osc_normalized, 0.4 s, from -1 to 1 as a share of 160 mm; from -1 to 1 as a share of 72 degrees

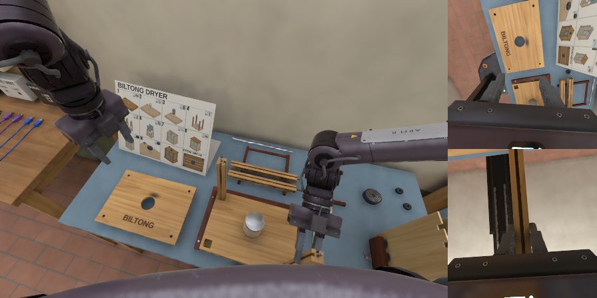R 182 -203 198, -82 30 -49, -35 -94 1, 24. L 414 220 372, -1 0 -100, 82 -57 -1, 59. Base. Head -4 54. Camera 127 -5 743, 58 -4 -81, -7 -100 0

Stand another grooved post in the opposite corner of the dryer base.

[0.003, 0.001, 0.002, 0.000, 0.000, 0.000, 0.35, 0.000, 0.000, 0.000, 0.000, 0.000, 0.000, -0.06, 0.000, 0.000, 0.000, 0.000, 0.000]
